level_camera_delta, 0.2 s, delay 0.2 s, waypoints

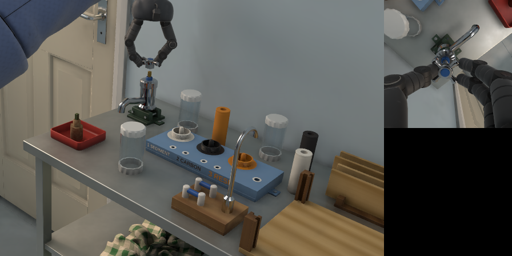R -73 430 1369, 0 100 0, -99 0 -14, 30, tips 0 -27 176, 15 26 178, -15 26 178. Camera 1425, 5 42 91, 99 -11 0

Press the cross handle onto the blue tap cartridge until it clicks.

R502520498500503499485t500518493i500486496m500486495
